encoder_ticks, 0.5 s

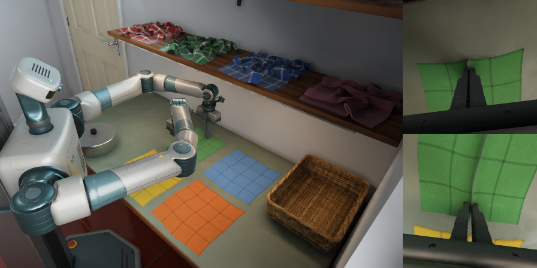R joints 88 -15 -87 73 -93 92 -127, 523 243 793, 0 0 -100, 57 -82 0, 8. L joints 89 45 -89 81 89 -90 71, 692 350 793, 1 0 -100, 57 -82 0, 2. Torso joints 539. Base. Camera 365 -790 1647, 20 79 -58, 97 -22 4
3048,1873,1055,2873,991,3098,604,8,3065,2561,1037,2974,3059,1020,2855,2,539,0,0,2048

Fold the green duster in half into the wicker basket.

3046,1876,1052,2879,986,3094,608,5,3062,2559,1037,2966,3062,1020,2849,3,539,0,0,2048
